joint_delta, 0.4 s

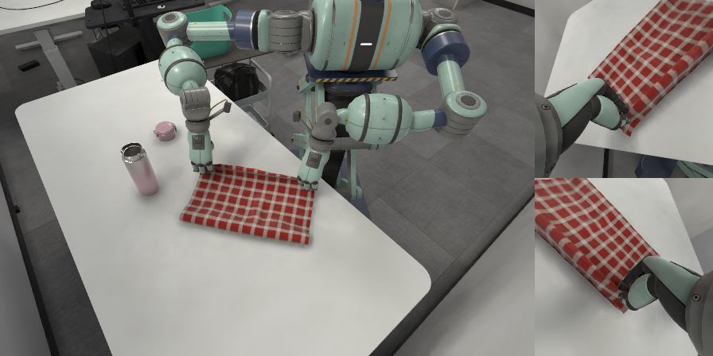R joints 104 109 -113 128 72 -68 26, 316 -468 44, -32 1 -95, 94 -5 -32, 0, tips 16 46 121, 22 58 125, 4 54 124, -12 52 122. L joints 83 -5 -93 95 64 -84 75, 390 -175 44, -29 15 -94, -85 42 33, 0, tips 16 -44 123, 21 -57 127, 4 -52 125, -12 -47 122. Torso joints 258. Camera 960 -335 740, -64 5 -77, 5 100 2

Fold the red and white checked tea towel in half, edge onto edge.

R506560444525406632500500t502513494i499487495m500496498r500500500 L433524501567321488541500t500492497i499510496m501502499r500500500 T501
